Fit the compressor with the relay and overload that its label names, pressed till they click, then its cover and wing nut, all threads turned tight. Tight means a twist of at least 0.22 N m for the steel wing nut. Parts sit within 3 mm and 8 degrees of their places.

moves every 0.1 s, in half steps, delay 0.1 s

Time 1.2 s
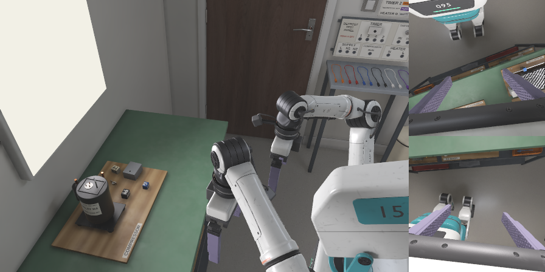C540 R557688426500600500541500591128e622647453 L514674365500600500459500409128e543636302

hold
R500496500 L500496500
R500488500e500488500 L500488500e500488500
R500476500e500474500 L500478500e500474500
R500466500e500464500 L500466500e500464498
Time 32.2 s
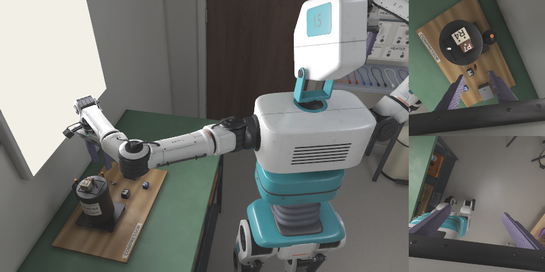C540 R629642523500600500599500510128e686602482 L406723476500600500426500567062e452657417

L539570586500586498500
L538572583500588500513
L538572583500588500500
L537570579500586500508
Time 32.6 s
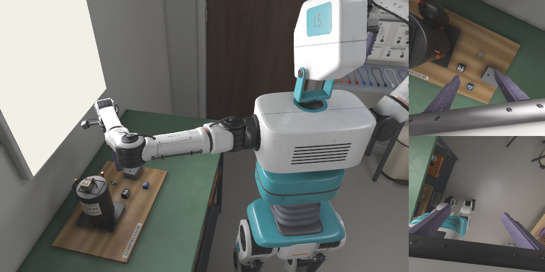C540 R629642523500600500599500510128e686602482 L415739495500600499484501599087e447660429

L531568569502576500500
L526564556502562500500
L514548534502536500500
L505532514502514500500
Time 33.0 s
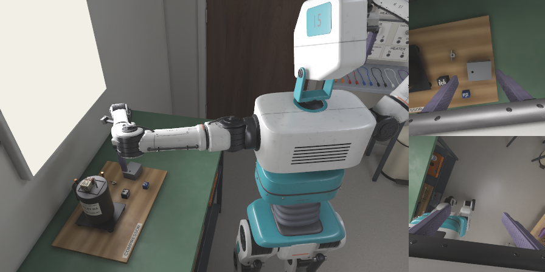C540 R629642523500600500599500510128e686602482 L420752507500600500530500596095e445663440

L501518502
hold
L500502500500500500500
L500500500
hold
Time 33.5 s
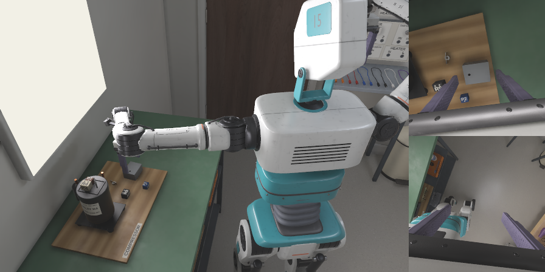C540 R629642523500600500599500510128e686602482 L421755508500600500531500595095e445663441

hold
L500520500500500500495
L500542500500500500489
L500550500
L500546500
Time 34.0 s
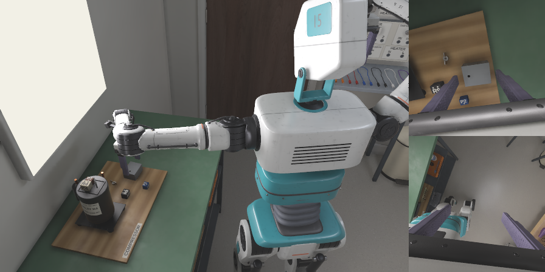C540 R629642523500600500599500510128e686602482 L421761508500600500531500595084e445664443

L500530500
L500514500
hold
hold
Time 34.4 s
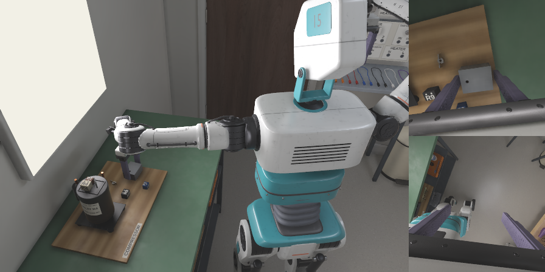C540 R629642523500600500599500510128e686602482 L421766508500600500531500595084e445665445

L498500500500500500484
hold
L500500500
hold
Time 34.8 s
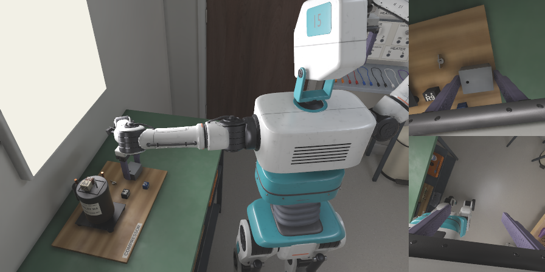C540 R629642523500600500599500510128e686602482 L420766508500600500531500595084e445665445

hold
hold
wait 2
L500482498
L498460493500496500500
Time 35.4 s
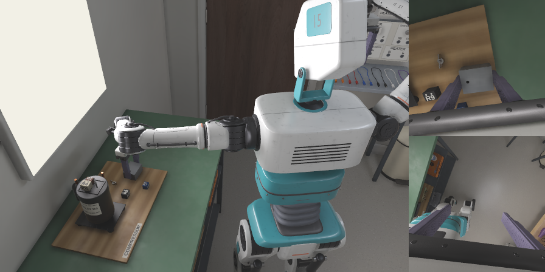C540 R629642523500600500599500510128e686602482 L420766508500600500531500595071e445665444

L493436480500478500500
L485420461500460500500
L478412445500446498500e510482432
L475410434500436498500e513488431
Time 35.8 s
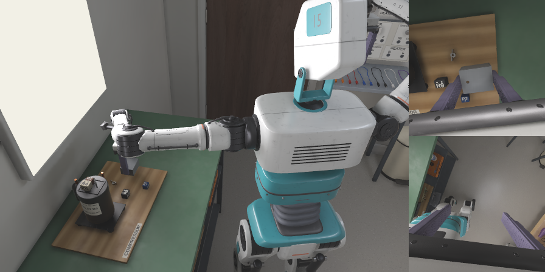C540 R629642523500600500599500510128e686602482 L418751501499600500511500599071e446661433

L474410430500432500500e515490436
L474410428498432500500
L472410427498430500500
L472410429500430500500
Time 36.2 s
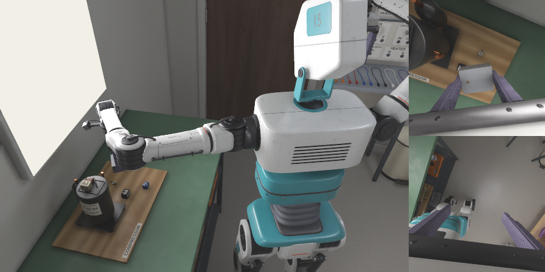C540 R629642523500600500599500510128e686602482 L412731486500600500460499591071e450658419

L472410429500432498500
L472412427499432498500
L470422421498432500500
L467436414498436500500
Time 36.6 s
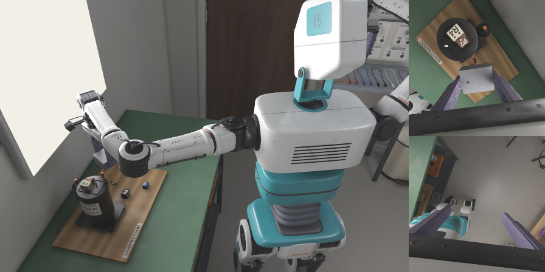C540 R629642523500600500599500510128e686602482 L406711470500600501419500558071e454655412

L468460412500448500500e522466470
L470486421500460500500e523462473
L478506447500476502500
L489518477500490502500
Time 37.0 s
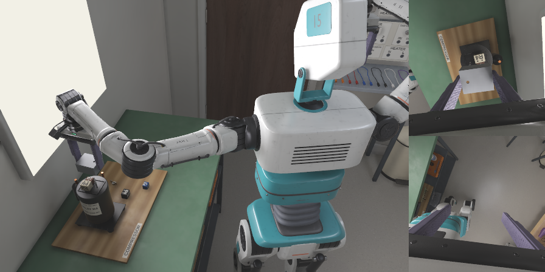C540 R629642523500600500599500510128e686602482 L399704452500600501403500525071e458649406

L496516491
L499508498498500500500
hold
L500500500500500500500
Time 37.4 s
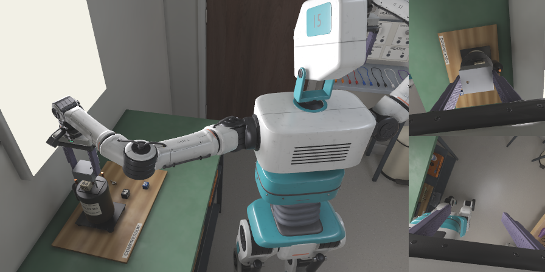C540 R629642523500600500599500510128e686602482 L398707450500600500403500523071e459649406

L500500500
hold
L500504500
L500520500
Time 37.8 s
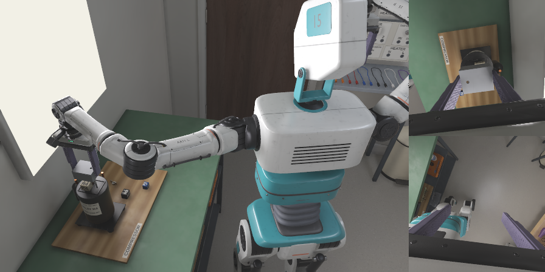C540 R629642523500600500599500510128e686602482 L398707450500600500403500522071e459649406

L500536500500500502500
L500544500497500503500
L498544500497500503500
L500532500
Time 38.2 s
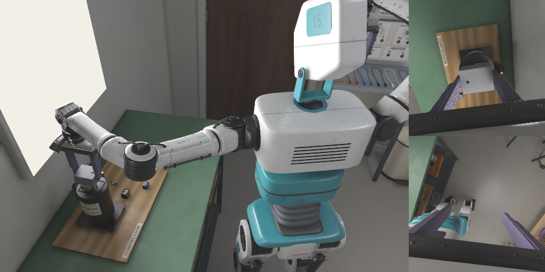C540 R629642523500600500599500510128e686602482 L398715450498600499403499523071e459650405

L500520500
L500514500
L500514502
L500512500
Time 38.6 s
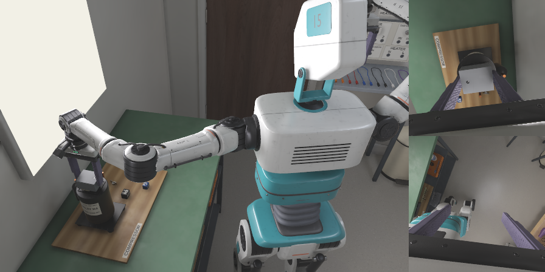C540 R629642523500600500599500510128e686602482 L398719450498600499403498522071e459651405

L500510500
L502506500
L501502502500500502500
L502500500
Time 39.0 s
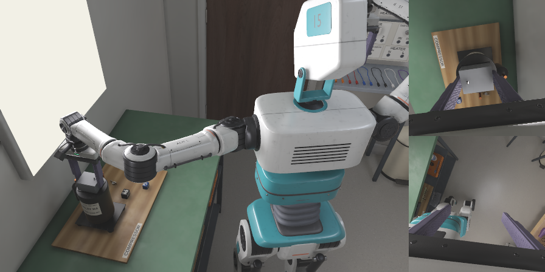C540 R629642523500600500599500510128e686602482 L399721450498600499403498523071e459651405

L502500500
L502502500503500497500
L502506500
L500508500501500496500
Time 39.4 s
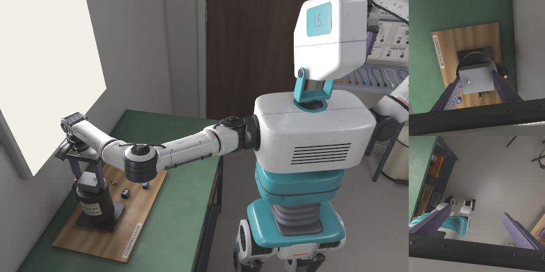C540 R629642523500600500599500510128e686602482 L399722450498600500403498523071e459651404

L498506500501500496500e495512505
hold
hold
hold
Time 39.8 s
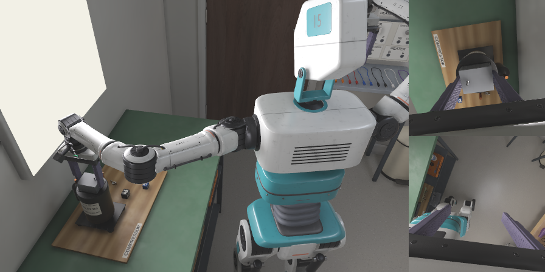C540 R629642523500600500599500510128e686602482 L399722450500600500403500523071e459653405

L500502500500500500510
L500500500500500500513
hold
hold
hold
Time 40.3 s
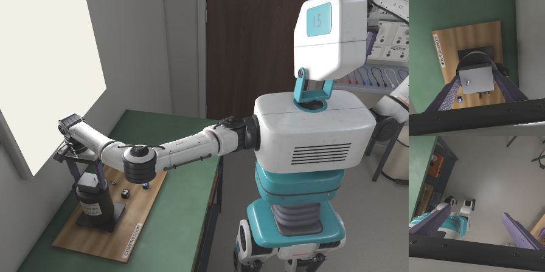C540 R629642523500600500599500510128e686602482 L399723450500600500403500523084e459653405

L500496500
L500482500
L500466502500502500497
L500446516500508500500
L504436536500518500500
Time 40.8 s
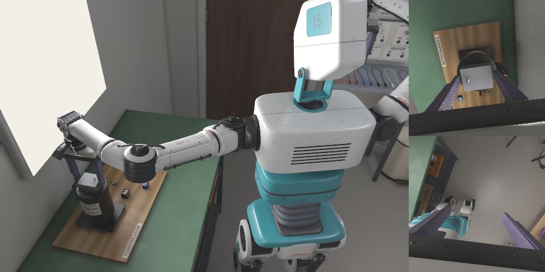C540 R629642523500600500599500510128e686602482 L398717450500600500403500524084e458651406

L506458569500538500500
L507488600500556500500e468512556
L508506613500566500500e463522569
L508516611500570500500
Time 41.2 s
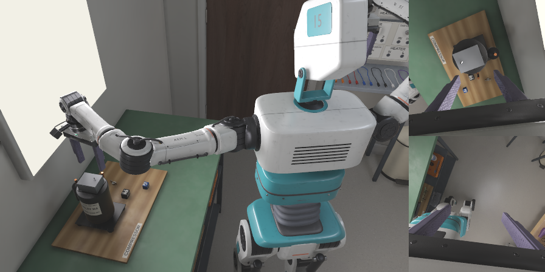C540 R629642523500600500599500510128e686602482 L400710468500600500416500554084e452653418

L508542596500580500477
L506570578501590502470
L504594550501590502500
L501608529502586500492
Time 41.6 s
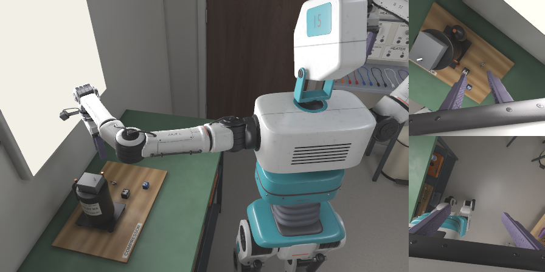C540 R629642523500600500599500510128e686602482 L401721487500600500465500594051e448656429

L500612516502584500500
L501610515502582500496
L501600513500570500500
L502586511500554500500
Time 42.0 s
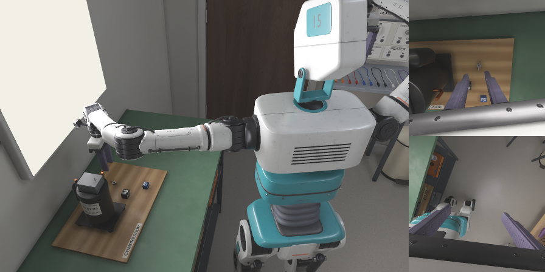C540 R629642523500600500599500510128e686602482 L402746491500600500526500597039e446660435

L501562506502532500500
L500536502501512502500
L500516500
L500506500500500500500
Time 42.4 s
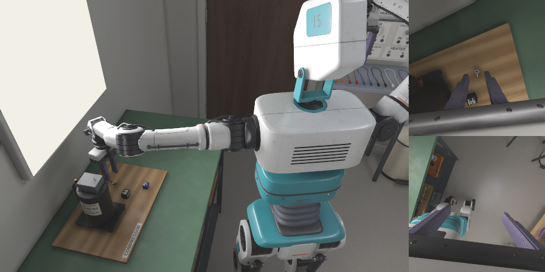C540 R629642523500600500599500510128e686602482 L402758492500600500545500589039e446662438

L500502500
hold
hold
L500518500500500500494
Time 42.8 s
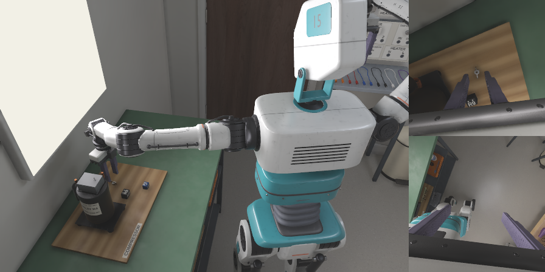C540 R629642523500600500599500510128e686602482 L402758492500600500545500589039e445662439

L500538500500500500488
L500548500
L500544500
L498528500
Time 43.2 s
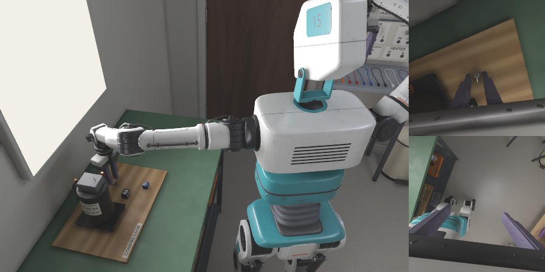C540 R629642523500600500599500510128e686602482 L401767492500600500545500589027e445664442

L500512500
L500504500
hold
L500500500
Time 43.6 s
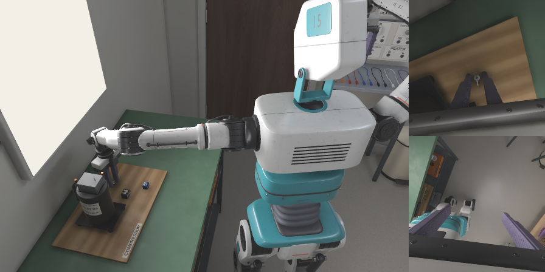C540 R629642523500600500599500510128e686602482 L402769492500600500545500589027e445665443

L500498500500500500479
hold
hold
hold
hold
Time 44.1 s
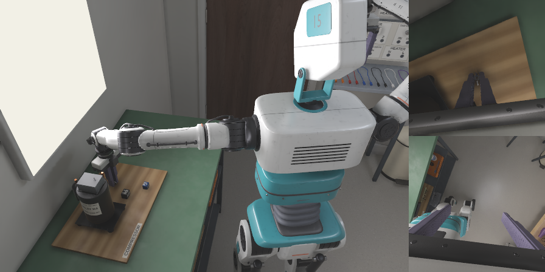C540 R629642523500600500599500510128e686602482 L402769492500600500545500589014e445665443

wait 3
L500482500
L499458496
L501428488
L502404482
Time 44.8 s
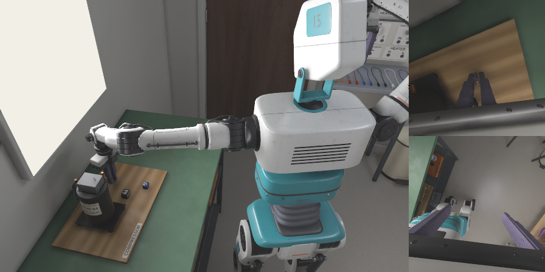C540 R629642523500600500599500510128e686602482 L402760491500600500545500589014e446661438

L502390474e510474443
L502386467
L502386466
L503384464
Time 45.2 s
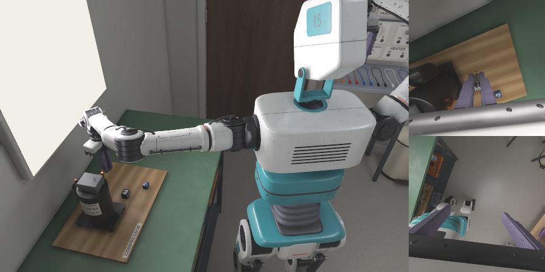C540 R629642523500600500599500510128e686602482 L402735485500600500545500589014e448656426

L503386455
L501396443
L502418422e525484446
L505442402e531484438
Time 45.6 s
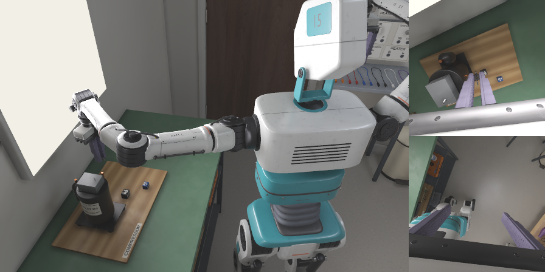C540 R629642523500600500599500510128e686602482 L402713472500600500545500589014e453651416

L506470397e539486433
L505490402e537490441
L503500429e526496461
L502502459
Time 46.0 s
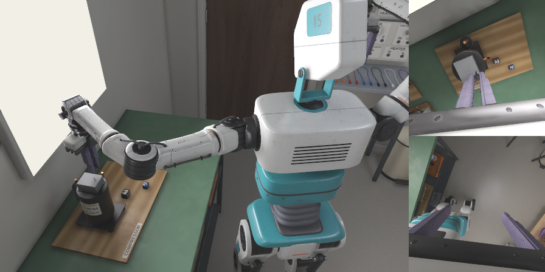C540 R629642523500600500599500510128e686602482 L403708452500600501545499589014e461649403

L501502480
L500500492
hold
L500500500
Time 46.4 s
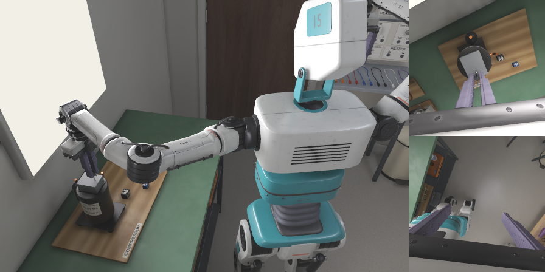C540 R629642523500600500599500510128e686602482 L404709449500600500545500589014e462649402

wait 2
L500510500
L500520500
L500520500
L500516500
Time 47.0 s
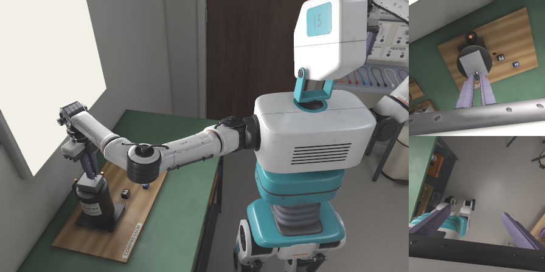C540 R629642523500600500599500510128e686602482 L404711449500600500545500589014e462649402

L500512500
L500510502
L500512502
L500512500500504500500
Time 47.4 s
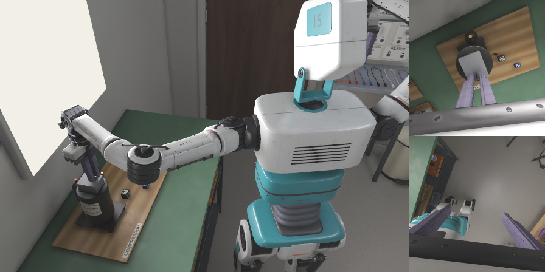C540 R629642523500600500599500510128e686602482 L404714449500600500545500589014e462650401

L500506500500530500500
L500504500500558500500
L500504500500582500500e501512496
L500504500500600500500
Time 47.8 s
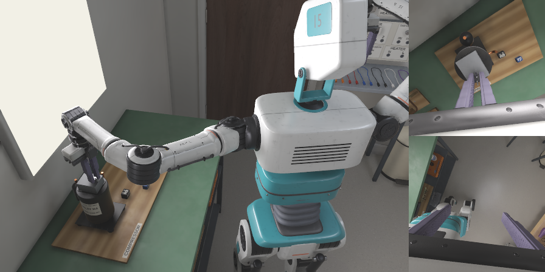C540 R629642523500600500599500510128e686602482 L404715449500600500569500572014e462651401

L500504500500606500500
L500504500500606500500e498512500
L500504500500608500500
L500504500500606500500
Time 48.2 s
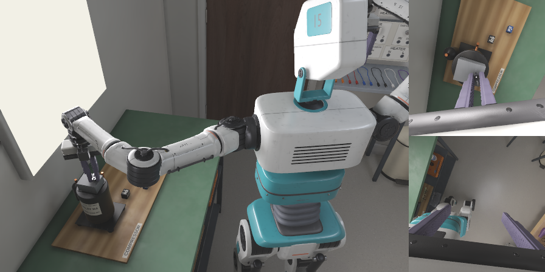C540 R629642523500600500599500510128e686602482 L404715449500600500600500502014e461653401

L500504500500594500500
L500504500500576500500e500510498
L500504500500544502500
L500504500500516500500
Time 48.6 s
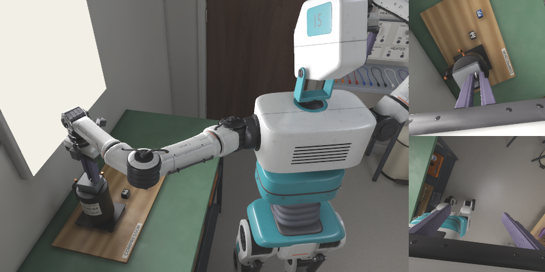C540 R629642523500600500599500510128e686602482 L404715449500600500582500443014e461654401

L500504500500504500500
hold
L500504500500500500510
L500502500500500500506
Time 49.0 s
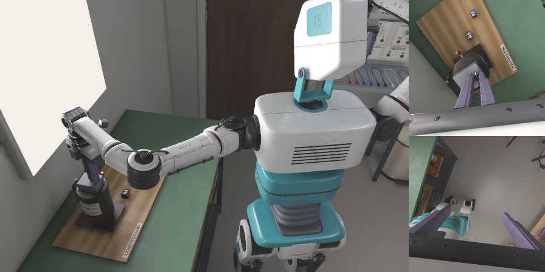C540 R629642523500600500599500510128e686602482 L404715449500600500580500440014e461654401

L500500500500500500532
hold
hold
hold
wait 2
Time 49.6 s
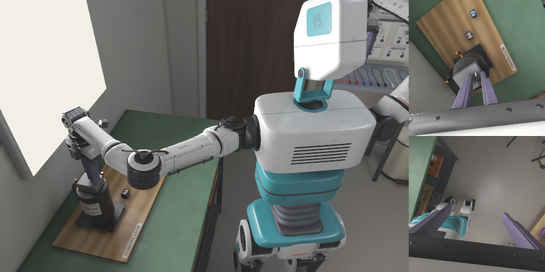C540 R629642523500600500599500510128e686602482 L404715449500600500580500440020e461654401

hold
hold
L498498500
L492492506
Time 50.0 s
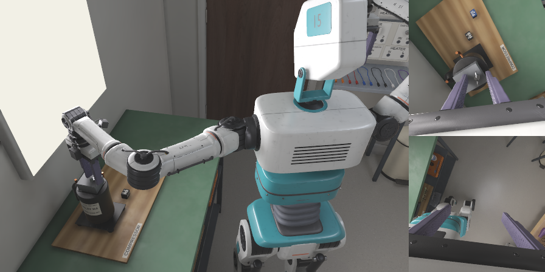C540 R629642523500600500599500510128e686602482 L403715449500600500580500440046e461653401

L484488508500498500500
L472492495500486500500
L466498479500474500500
L465500481500470500500
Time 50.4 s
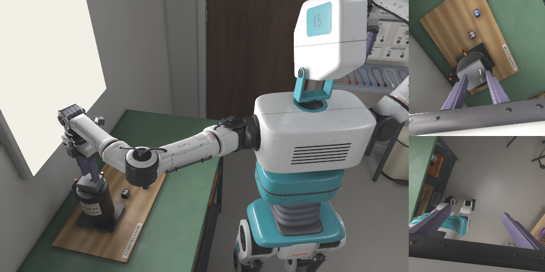C540 R629642523500600500599500510128e686602482 L399713448500600500584500446046e459653404

L466500494500468500500
L474500512500468500500
L481500526500468502500
L494502534500468502500
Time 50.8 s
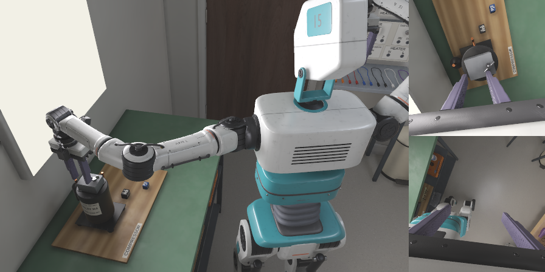C540 R629642523500600500599500510128e686602482 L393713448501600500595500468046e456653410

L508500535500468500500
L520500529502468500500e498506500
L527500515500468500500
L530500495500468500500
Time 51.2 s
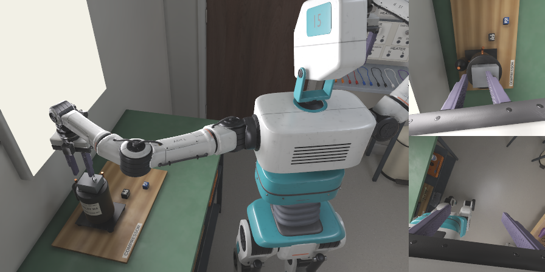C540 R629642523500600500599500510128e686602482 L395713454500600500600500492046e456653410

L531500483502468500500
L526500467500468498500
L518500453500468498500
L507500446500468498500
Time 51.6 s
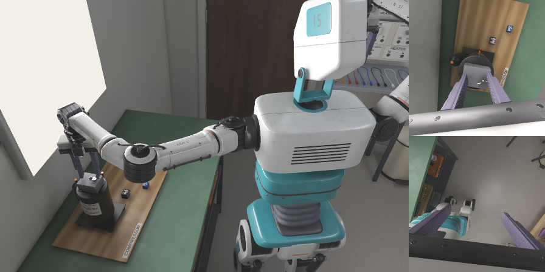C540 R629642523500600500599500510128e686602482 L400713450500600500599500517046e460652403

L496500450500468500500
L484500463498468500500e506504493
L477500478498468500500
L470500495498468500500
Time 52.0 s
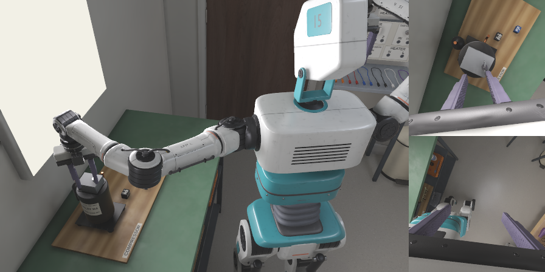C540 R629642523500600500599500510128e686602482 L399713441500600500591500540046e462652401

L469502511500470500500
L475502525500470502500
L484500533500468502500
L500500533500468500500
